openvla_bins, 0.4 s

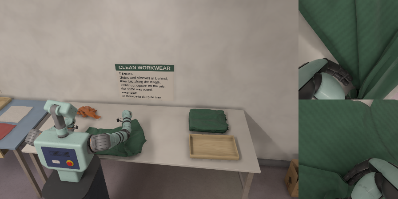R -207 329 2075, -9 95 -28, 15 30 94, 36, tips 13 15 104, 18 64 105, 3 64 105. L -678 385 2045, -10 93 -34, -14 -35 -92, 37, tips 13 -15 105, 18 -64 106, 4 -64 105. Base. Camera 1449, -6 -83 -55

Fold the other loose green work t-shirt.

131 113 136 141 129 125 115 128 128 128 128 128 128 128 128 128 130 113 137 135 129 125 116 128 128 128 128 128 128 128 128 128 128 128 128
